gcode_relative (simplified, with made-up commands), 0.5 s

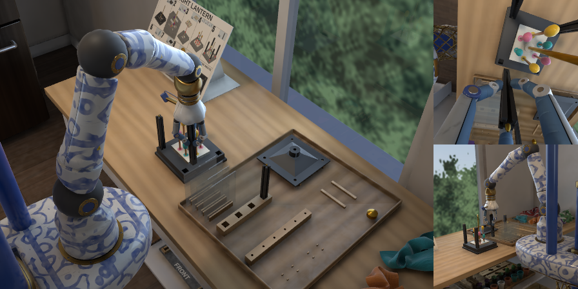R 438 96 160, 1 0 -100, 97 -25 1, 14, tips 0 -13 147, 16 9 147, -12 7 146. Base. Camera -152 -791 1135, 45 58 -68, 79 -61 0

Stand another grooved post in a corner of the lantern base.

G91 G1 X-14.9 Y10.7 Z-14.8 A0.0 B0.1 C-0.2 S0.5
